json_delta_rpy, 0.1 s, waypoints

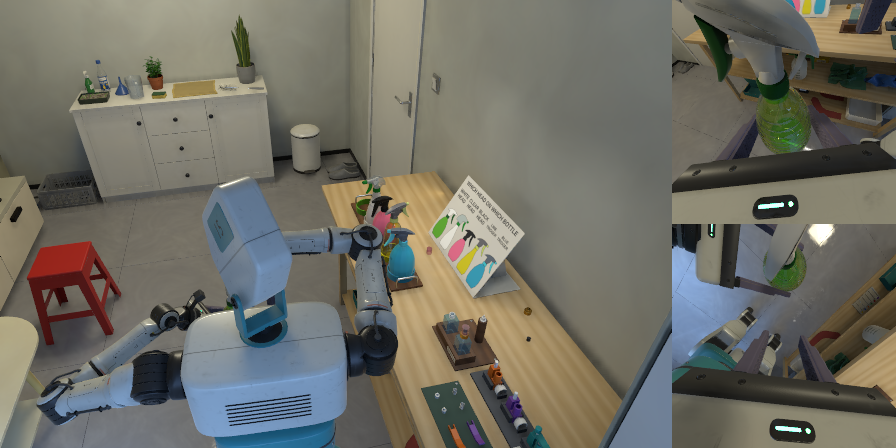R 341 21 239, 0 -1 -100, 61 -79 1, 56. L 438 102 133, 41 -69 -60, -86 -51 0, 85. Base. Camera -664 -61 1239, 81 -11 -57, -14 -99 -2

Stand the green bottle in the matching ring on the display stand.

{"right": {"position": {"x": 1.0, "y": -0.3, "z": -0.4}, "rotation": {"roll": 0.1, "pitch": 0.1, "yaw": 0.5}}, "left": {"position": {"x": 1.0, "y": 0.0, "z": -0.5}, "rotation": {"roll": 0.0, "pitch": 0.0, "yaw": -0.2}, "grip": 0.62}, "base": {"forward": 46.2, "left": 0.1, "turn_left": 0.7}}
